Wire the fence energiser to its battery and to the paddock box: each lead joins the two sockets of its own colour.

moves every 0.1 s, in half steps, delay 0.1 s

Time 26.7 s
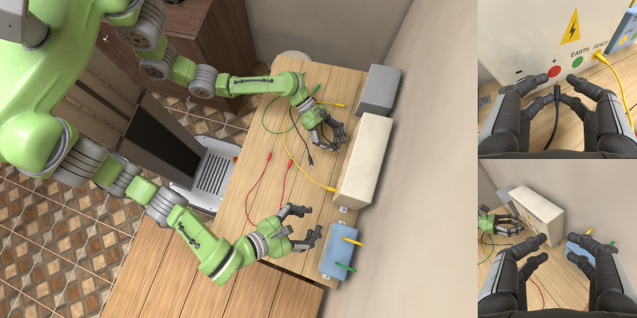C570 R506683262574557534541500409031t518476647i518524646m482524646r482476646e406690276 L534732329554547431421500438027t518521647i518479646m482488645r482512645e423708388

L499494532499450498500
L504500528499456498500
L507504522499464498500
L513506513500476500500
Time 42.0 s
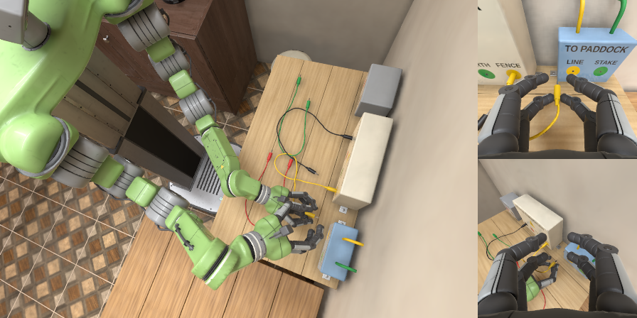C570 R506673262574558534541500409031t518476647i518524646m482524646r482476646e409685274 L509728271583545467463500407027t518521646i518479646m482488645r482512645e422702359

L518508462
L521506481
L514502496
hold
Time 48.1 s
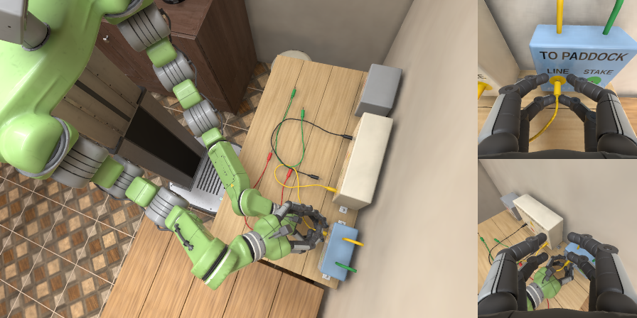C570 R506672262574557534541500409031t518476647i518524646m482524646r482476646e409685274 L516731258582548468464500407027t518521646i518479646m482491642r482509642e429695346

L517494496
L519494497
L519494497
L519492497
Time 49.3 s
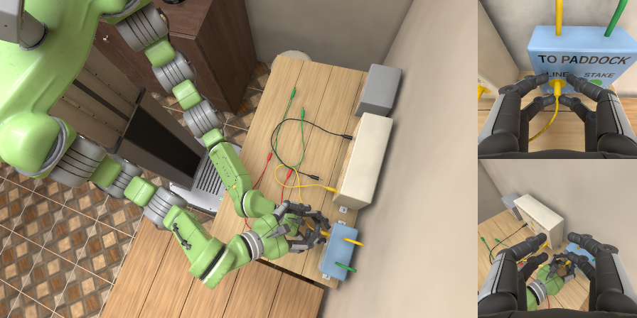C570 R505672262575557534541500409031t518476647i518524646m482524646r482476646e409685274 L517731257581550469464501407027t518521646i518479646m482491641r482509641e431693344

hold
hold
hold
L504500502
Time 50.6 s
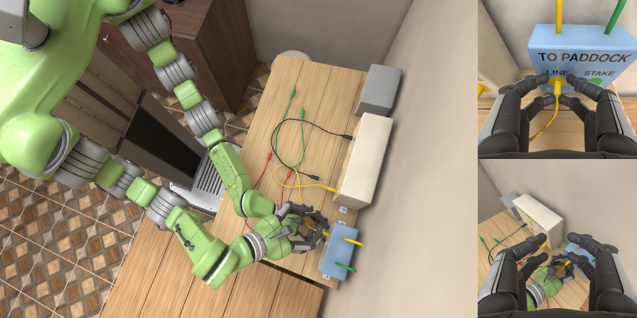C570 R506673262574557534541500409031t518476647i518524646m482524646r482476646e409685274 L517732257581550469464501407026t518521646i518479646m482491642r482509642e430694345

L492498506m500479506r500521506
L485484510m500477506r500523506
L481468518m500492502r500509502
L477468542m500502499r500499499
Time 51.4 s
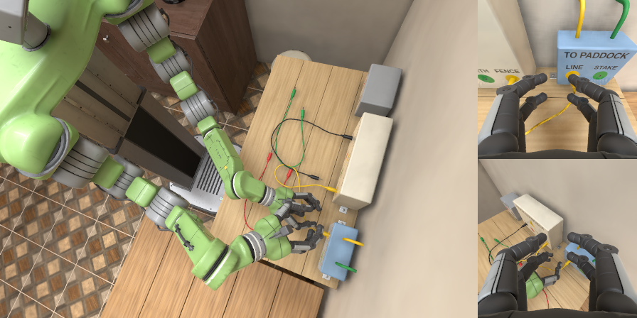C570 R506673262574557534542500409031t518476647i518524646m482524646r482476646e409685274 L511726272581550468463501407032t518524646i518476646m482475647r482525647e424700358

L500510594
L502512593r500499500
L501512591499498498500
L500512579
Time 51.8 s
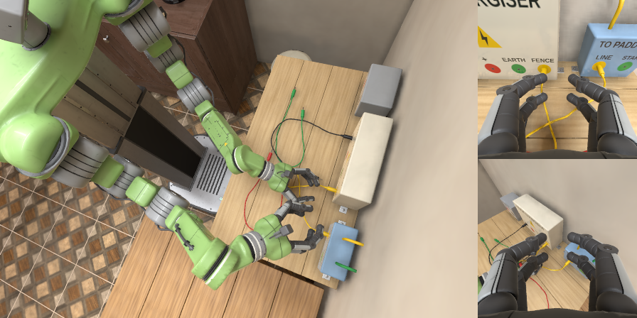C570 R506673262574557534542500409031t518476647i518524646m482524646r482476646e409685274 L511728292581549468463500407032t518524646i518476646m482476647r482524647e418705373

L500508568
L501506552501500497500
L498504537
L499502520
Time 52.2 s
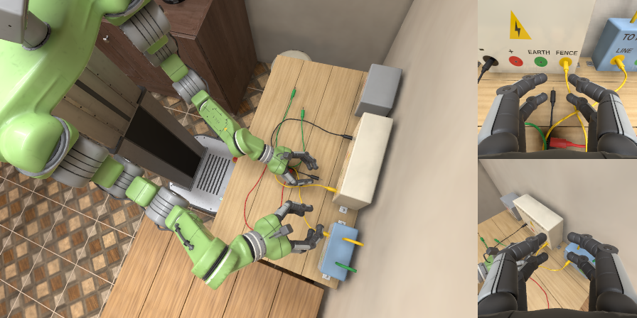C570 R506673262574557534541500409031t518476647i518524646m482524646r482476646e409685274 L512730305582548467463500407032t518524646i518476646m482476647r482524647e412707384

hold
hold
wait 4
L498500501
hold
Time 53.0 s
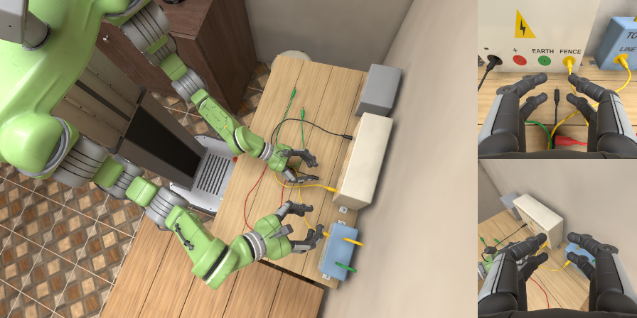C570 R506673262574557534541500409031t518476647i518524646m482524646r482476646e409685274 L512730306582547468463500407032t518524646i518476646m482476647r482524647e411708385

hold
L498498501
hold
L498500501t500498500i500502500m500503500r500497500
L504508499497498499500t500496500i500504500m500505500r500495500
L509520496r500495500
L514532496t500496500i500504500m500505500r500495500
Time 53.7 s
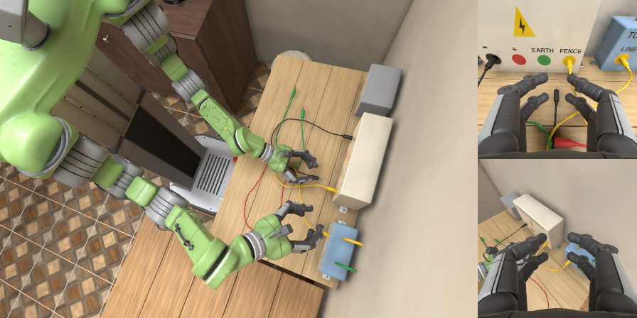C570 R506673262574557534541500409031t518476647i518524646m482524646r482476646e409685274 L512731306582547468464499407027t518521646i518478646m482479647r482521647e411708385

L514536496499498498500t500496500i500504500m500504500
L509536499t500499500i500501500m500501500r500499500
L504528499t500494498i500509497m500510496r500490496
L501520502t500499500i500501500m500501500r500499500
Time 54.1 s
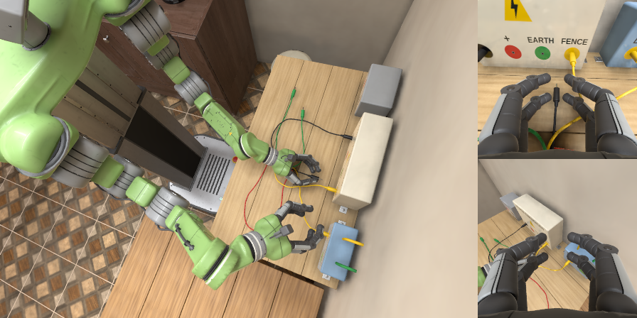C570 R506673262574558534541500409031t518476647i518524646m482524646r482476646e409685274 L515739305583546469465499406020t518518646i518482646m482483646r482517647e413709383

L498512501t500496499i500505499m500506498r500494498
Lt500491497i500512496m500512496r500487495
Lt500487495i500519492m500519492r500480491
Lt500504502i500496502m500495502r500505502
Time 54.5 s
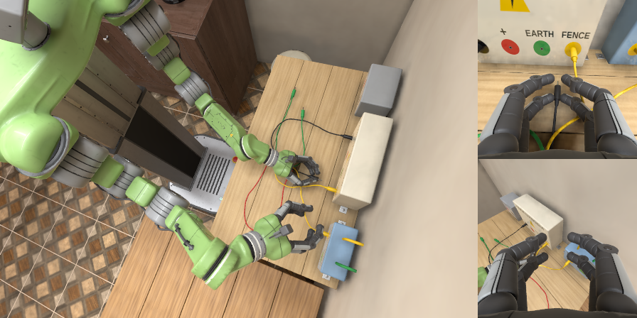C570 R506673262574557534541500409031t518476647i518524646m482524646r482476646e409685274 L515741304583546468465499406003t518510644i518491643m482488645r482512645e413710383

Lr500507502
Lt500508503m500493502r500508502
Lr500506502
Lm500497501r500502501
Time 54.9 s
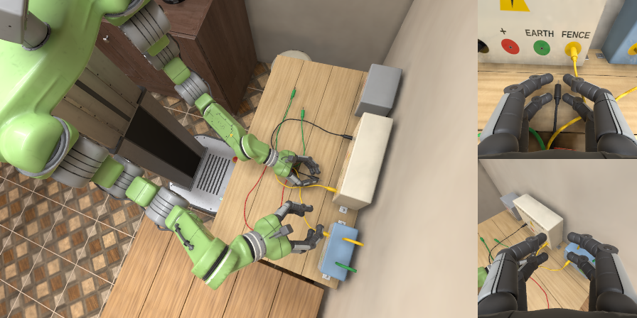C570 R506673262574557534541500409031t518476647i518524646m482524646r482476646e409685274 L515741304583546469465499406015t518516646i518485646m482484646r482517647e413710383

hold
Lr500499500
hold
L500498500r500498499
L502498499m500500501
hold
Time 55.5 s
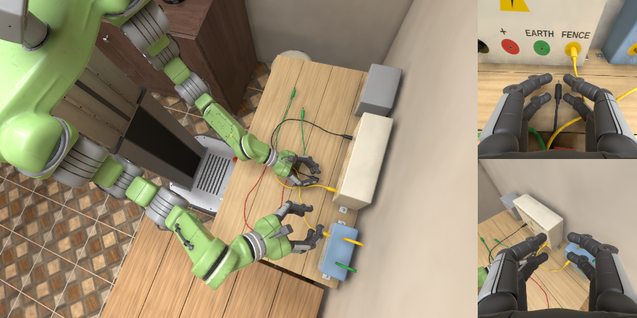C570 R506673262574557534541500409031t518476647i518524646m482524646r482476646e409685274 L515741304583546469465499406016t518516646i518484646m482482647r482518647e413710383

L500500500m500501500
hold
Lm500501499
Lm500502499
hold
Lt500505500i500495500m500498499r500491500
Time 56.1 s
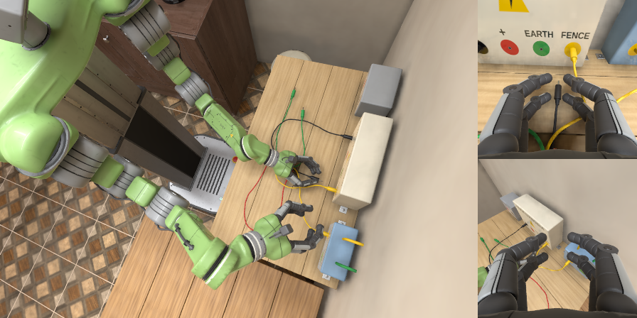C570 R506673262574557534541500409031t518476647i518524646m482524646r482476646e409685274 L516741304583546469465499406016t518516646i518484646m482482647r482517646e413710382

Lm500503499r500482492
L498500501m500518492r500482492
Lm500518493r500484491
Lr500483490
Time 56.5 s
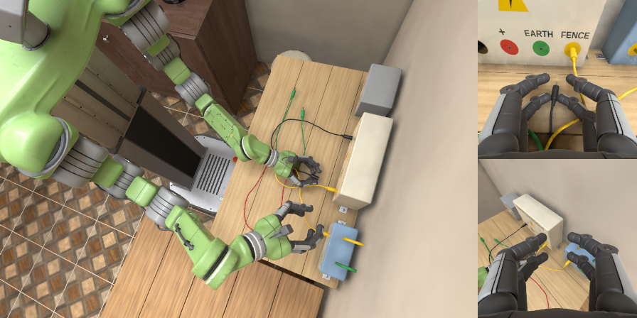C570 R506673262574557534541500409031t518476647i518524646m482524646r482476646e409685274 L516741304583546469465499406024t518521646i518480646m482482646r482507644e413710382

Lr500483490
hold
Lr500484491
hold
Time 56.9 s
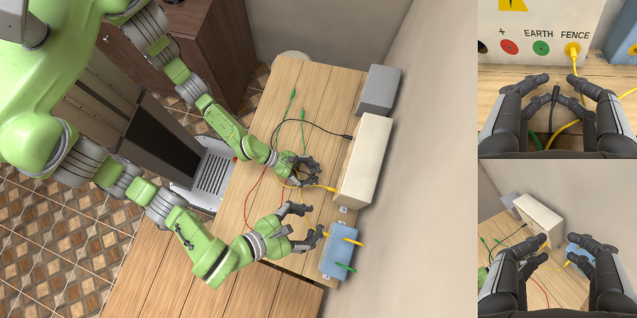C570 R506673262574557534541500409031t518476647i518524646m482524646r482476646e409685274 L516741304583546469465499406026t518521646i518479646m482484646r482506643e413710382

hold
L502484506
L503468512
L507452522
L511442534500498500500
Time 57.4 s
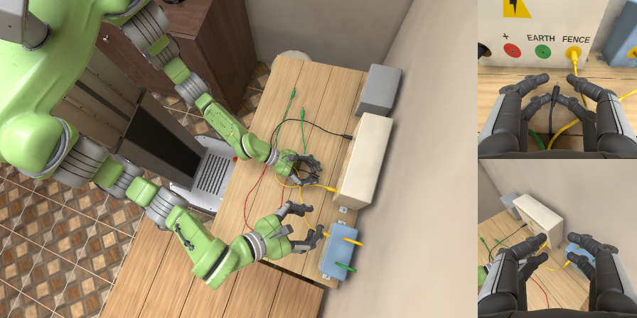C570 R506673262574557534541500409031t518476647i518524646m482524646r482476646e409685274 L516739305583546469465499406026t518521646i518479646m482484646r482506642e413709383

L518442553500494500500
L524448568499494498500
L528464578499494498500
L530476584502494499500
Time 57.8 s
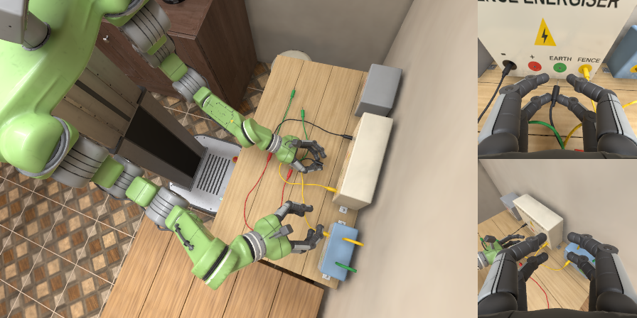C570 R506673262574557534541500409031t518476647i518524646m482524646r482476646e409685274 L520727315584546471467499406026t518521646i518479646m482484646r482506642e411707386

L529486586502494499500
L529490586500494500500
L530494588499494498500
L530498588499494498500
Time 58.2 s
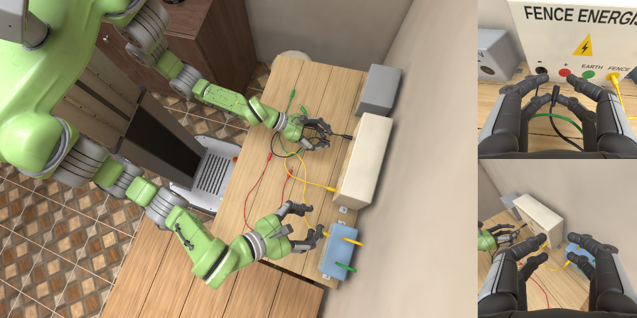C570 R506673262574557534541500409031t518476647i518524646m482524646r482476646e409685274 L527724333585546474471499404026t518521646i518479646m482484646r482506642e408706390

L530500588502494499500
L529502586502492499500
L529506586
L531512585500494500500
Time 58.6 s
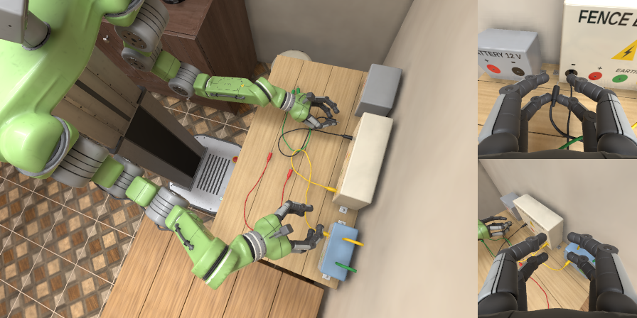C570 R506673262574557534541500409031t518476647i518524646m482524646r482476646e409685274 L533724351586546477475500403026t518521646i518479646m482484646r482506642e407706391

L531518583499494498500
L531524575499494498500
L536522558
L539518537502496499500
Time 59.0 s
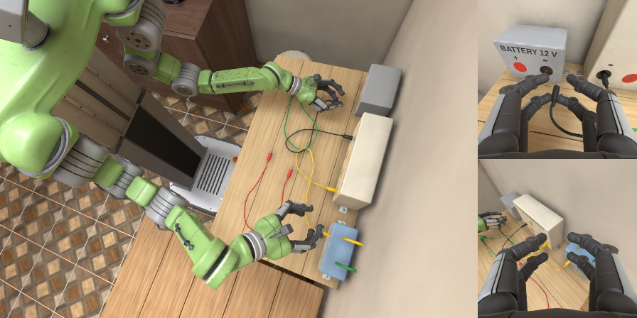C570 R506673262574557534541500409031t518476647i518524646m482524646r482476646e409685274 L540728369587545480478499402026t518521646i518479646m482484646r482506642e410707391

L536514514
L526506499
L512502497
L502498499
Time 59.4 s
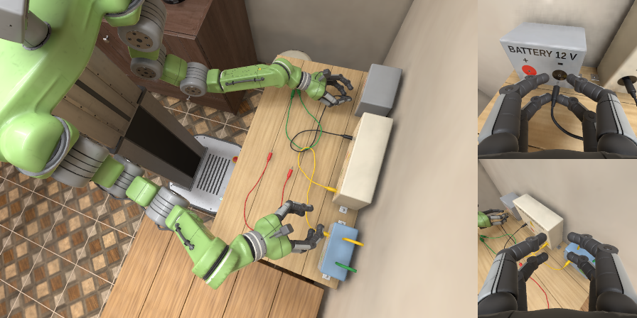C570 R506673262574558534541500409031t518476647i518524646m482524646r482476646e409685274 L548731373588545482480500402026t518521646i518479646m482484646r482506642e416707391

hold
hold
hold
hold
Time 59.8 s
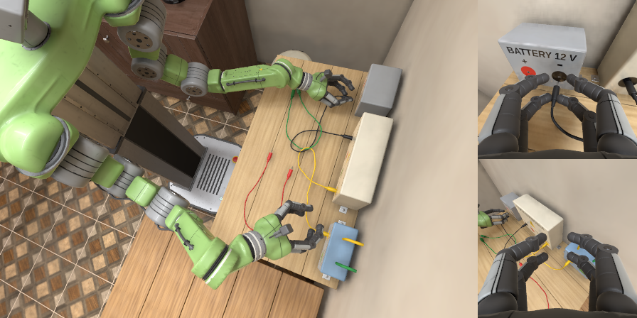C570 R506673262574558534541500409031t518476647i518524646m482524646r482476646e409685274 L549731373588545482480500402026t518521646i518479646m482484646r482506642e417707391

Lt500479496
Lt500474491
Lt500474490
hold
hold
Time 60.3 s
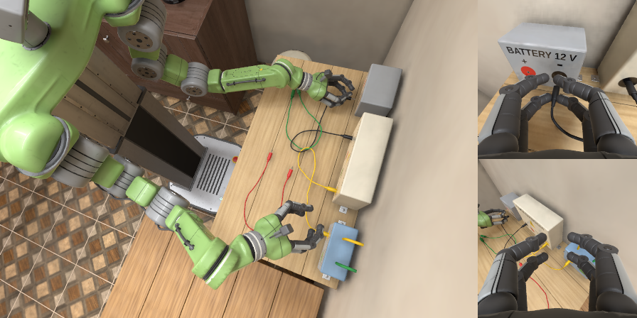C570 R506673262574558534541500409031t518476647i518524646m482524646r482476646e409685274 L549731373588545482480500402002t518497639i518479646m482484646r482506642e417707391

Lt500498499
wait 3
L500498500
L503498498501502502500
L508498497
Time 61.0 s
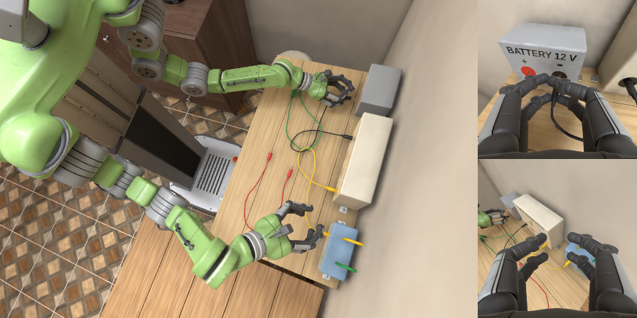C570 R506673262574558534541500409031t518476647i518524646m482524646r482476646e409685274 L549731373588545482480500402000t518492636i518479646m482484646r482506642e417707391

L511498498
L509500496
L507498496
L508498497
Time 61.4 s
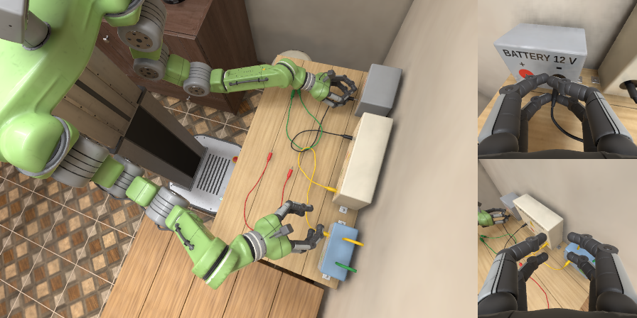C570 R506673262574558534541500409031t518476647i518524646m482524646r482476646e409685274 L551731372587546482479500402000t518492636i518479646m482484646r482506642e419707391

L508498497
L508498497
L508496497
L509496496
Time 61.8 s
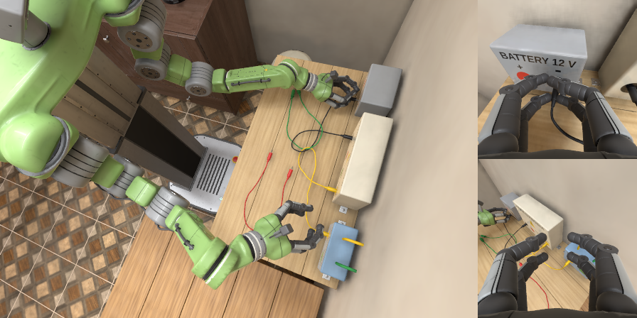C570 R506673262574558534541500409031t518476647i518524646m482524646r482476646e409685274 L553731371587546482479500402000t518492636i518479646m482484646r482506642e421707390

L511498495
L511498495
hold
hold
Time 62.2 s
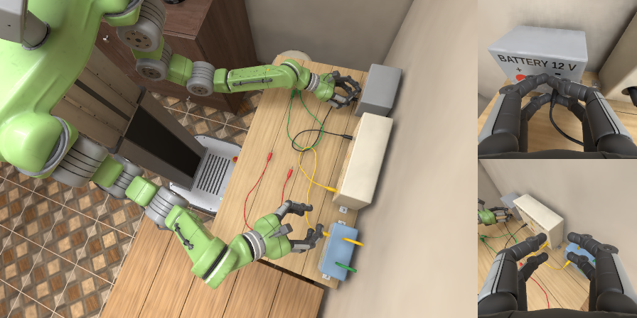C570 R506672262574557534541500409031t518476647i518524646m482524646r482476646e409685274 L554731371587546482479500402000t518492636i518479646m482483646r482505641e423706390

hold
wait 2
L500498500m500509497r500492496
L496498501m500501500r500499500
L494498502500502500500t500501500i500499500m500499500r500501500
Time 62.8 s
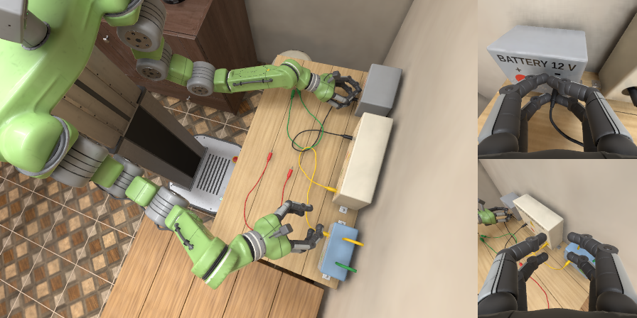C570 R506673262574557534541500409031t518476647i518524646m482524646r482476646e409685274 L554731371587546482479500402000t518492636i518479646m482483646r482505641e423706390

L492498503498506501500t500502500i500498500m500499500r500502500
L489500509499510503500t500503501i500497500m500498500r500502500
L488502511501516502500t500503501i500496500m500498500r500502500
L491502511502520503500t500519506i500491500m500492500r500512502
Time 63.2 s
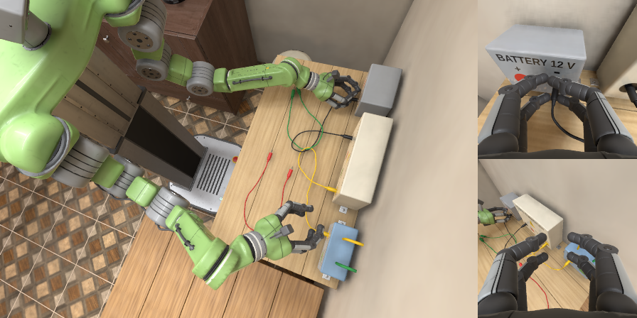C570 R506673262574558534541500409031t518476647i518524646m482524646r482476646e409685274 L553731371586547478476500403000t518493636i518478646m482481646r482508642e422707391

L494500509501518504500t500523508i500494500m500493500r500517503
L496500505499512503500t500523507i500497500m500496500r500514503
Lt500514504i500501500m500501500r500506502
Lt500508502i500503500
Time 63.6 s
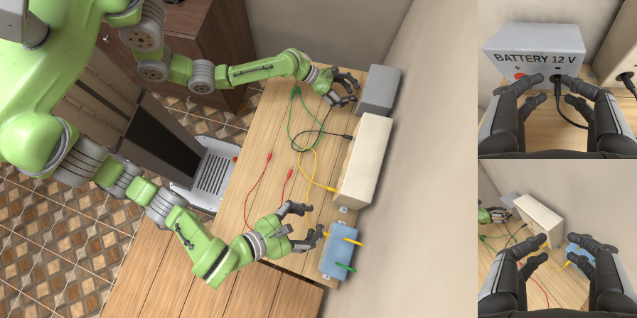C570 R506673262574558534541500409031t518476647i518524646m482524646r482476646e409685274 L552732372581549469464500407028t518515644i518471647m482474646r482522645e423706392

Li500504500r500500501
Lt500502501i500504500
hold
hold
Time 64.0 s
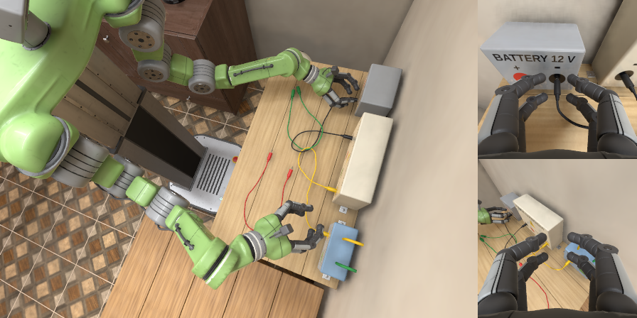C570 R506673262574558534541500409031t518476647i518524646m482524646r482476646e409685274 L552732372581549468464500407032t518523646i518475647m482476646r482524646e423706392

Lt500501500
Lt500498500i500503500m500509500r500491500
Lm500518493r500482493
Lm500518493r500482493
Lm500518492r500482492
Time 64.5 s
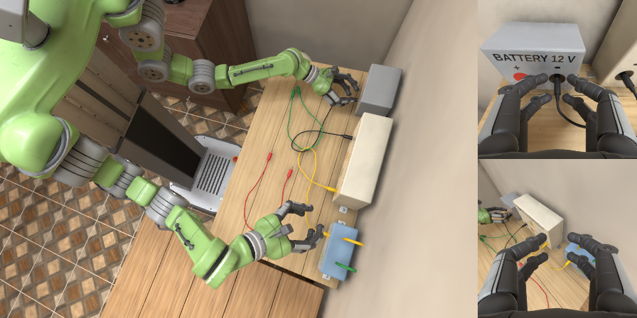C570 R506673262574558534541500409031t518476647i518524646m482524646r482476646e409685274 L552732372581549468464500407028t518522646i518478646m482488643r482513643e423706392

Lm500516491r500483491
Lm500516491
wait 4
L500498500
L503496498
L508496497
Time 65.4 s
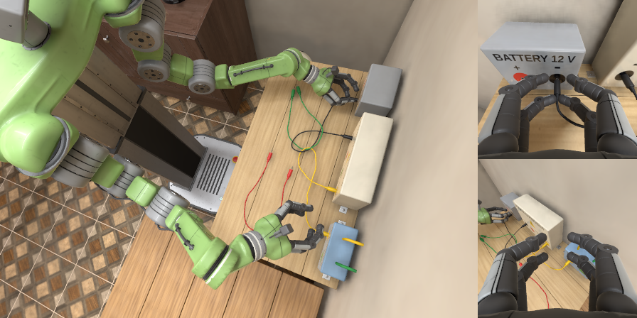C570 R506673262574558534541500409031t518476647i518524646m482524646r482476646e409685274 L552732372581549468464500407027t518521646i518479646m482491641r482509642e423706392

L511496495
L516496494
L517494493
L519494492
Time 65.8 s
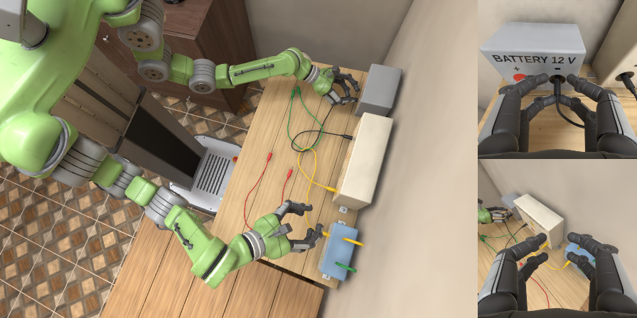C570 R506672263574557534542500409031t518476647i518524646m482524646r482476646e409685274 L552732372581549468464500407027t518521646i518479646m482492640r482510642e425706392

L521494491m500513494
L521496491m500513494
L525496491
L528496488
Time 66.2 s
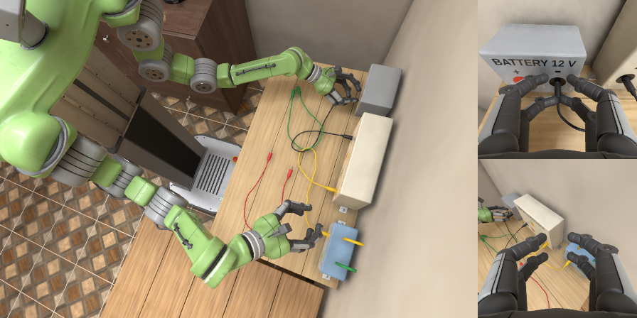C570 R506672263575557534542500409031t518476647i518524646m482524646r482476646e409685274 L553731372581550468464500407027t518521646i518479646m482494638r482511642e427705392

L525496488
L530496487
L534496487t500500501i500499502
L506504498500500500500
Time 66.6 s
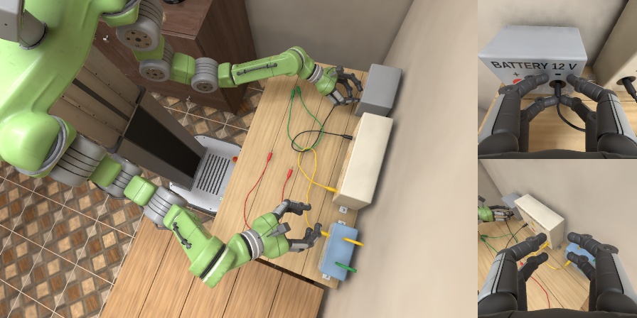C570 R505672263575557534542500409031t518476647i518524646m482524646r482476646e409685274 L554731372580550469464500407026t518521646i518479646m482494638r482511641e428705392

L505504497499500498500t501499501i500498503
hold
hold
hold
